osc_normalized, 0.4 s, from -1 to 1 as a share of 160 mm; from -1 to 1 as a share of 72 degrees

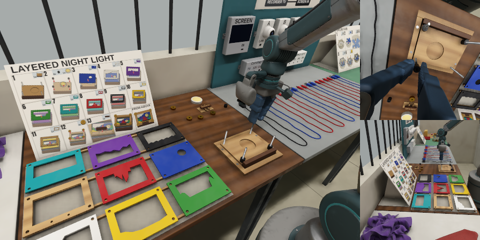R 452 -14 90, -3 8 -100, -28 96 8, 14. Base. Camera -65 399 503, 78 -21 -59, -22 -97 5

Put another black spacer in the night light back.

[-0.001, 0.000, -0.028, 0.000, 0.000, 0.000, 1.00, 0.000, 0.000, 0.000]
